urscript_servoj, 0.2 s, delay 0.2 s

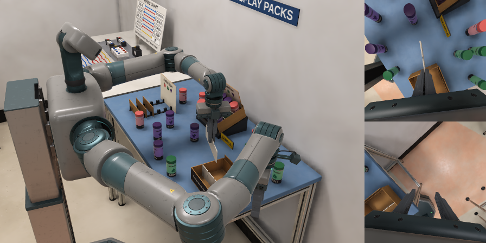R joints 106 70 -97 110 -82 96 -100, 523 -439 197, 0 0 -100, -63 -77 0, 66. L joints 92 16 -86 101 -88 95 -15, 554 -5 157, 0 1 -100, 98 -17 -1, 2. Torso joints 682. Base. Camera 24 -1156 1025, 28 80 -53, 94 -33 0
servoj([1.8417, 1.2192, -1.6848, 1.9263, -1.4369, 1.6673, -1.7469]) # right
rq_move(124) # right
servoj([1.5979, 0.2800, -1.4956, 1.7670, -1.5294, 1.6539, -0.2569]) # left
rq_move(251) # left
set_torso([0.682])
set_base([0.000, 0.000, 0.0000])

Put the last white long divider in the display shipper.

servoj([1.8422, 1.2188, -1.6844, 1.9271, -1.4361, 1.6673, -1.7457]) # right
servoj([1.5947, 0.0320, -1.5042, 1.5229, -1.5537, 1.6379, -0.3146]) # left
rq_move(255) # left
set_base([0.000, 0.000, -0.0002])
